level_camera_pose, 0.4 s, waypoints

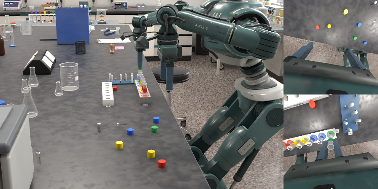R -9 485 2127, 1 100 0, -10 0 100, 19. L 79 360 1327, 0 100 1, -9 -1 100, 110. Base. Camera 613, 0 29 96, 100 0 0
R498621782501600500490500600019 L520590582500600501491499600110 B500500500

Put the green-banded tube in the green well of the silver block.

R498624782501600500490500600011
